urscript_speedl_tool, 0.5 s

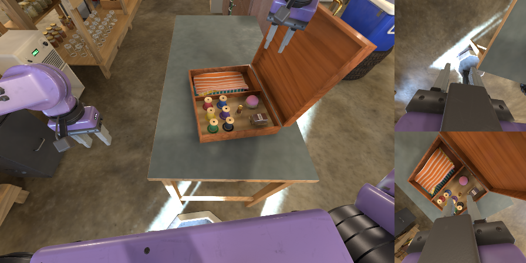R 232 269 479, 3 98 20, 90 6 -43, 32. L -294 420 236, 0 100 0, 99 0 14, 46. Base. Camera 583, 0 84 54, 100 0 0

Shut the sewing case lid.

speedl(in_tool([0.058, 0.008, -0.110, 0.13, 0.27, -0.55]), a=5) # right
rq_move(169) # right
speedl(in_tool([0.000, 0.000, 0.000, 0.00, 0.00, 0.00]), a=5) # left
rq_move(130) # left
set_base([0.000, 0.000, 0.000])
